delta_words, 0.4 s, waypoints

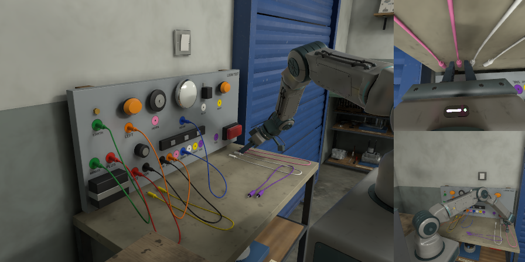R 203 437 1175, -61 71 36, -51 0 -86, 23. Base. Camera 453, 0 29 96, 100 0 0

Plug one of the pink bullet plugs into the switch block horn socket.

R right 0 close 23 B500500500
